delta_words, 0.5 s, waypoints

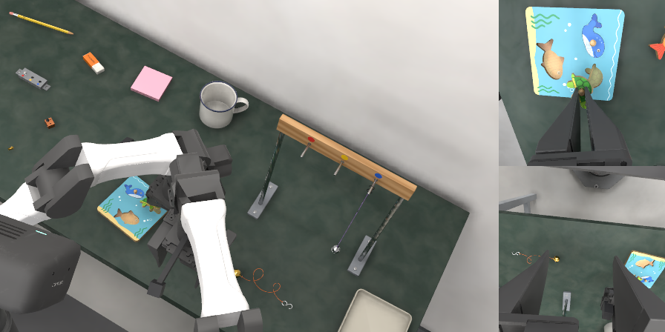R 29 1229 483, 2 100 -1, -87 2 49, 75. L -34 1394 713, -14 99 -1, 50 9 86, 7. Camera 2251, 11 86 50, 99 -13 0

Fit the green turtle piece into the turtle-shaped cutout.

L right 8 down 14 away 3 tipnear 4 cw 29 tipleft 2 close 1
